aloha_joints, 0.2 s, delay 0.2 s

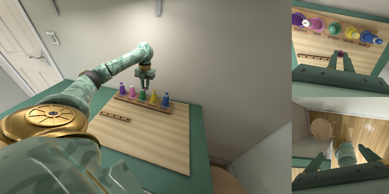R joints 105 74 -87 125 -124 119 -128, 388 -326 220, -1 0 -100, -65 -76 1, 110. L joints 68 64 -43 88 129 -138 94, 490 463 191, 0 -1 -100, 44 -90 1, 19. Torso joints 300. Base. Head 48 39. Camera 139 64 546, 52 58 -63, 74 -67 0
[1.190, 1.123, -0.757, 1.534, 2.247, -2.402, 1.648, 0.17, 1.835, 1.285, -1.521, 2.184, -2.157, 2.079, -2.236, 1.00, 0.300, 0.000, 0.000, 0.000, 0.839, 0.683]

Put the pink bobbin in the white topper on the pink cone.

[1.189, 1.137, -0.665, 1.239, 2.129, -2.400, 1.311, 0.12, 1.835, 1.285, -1.521, 2.184, -2.158, 2.080, -2.236, 1.00, 0.300, 0.000, 0.000, 0.000, 0.837, 0.684]
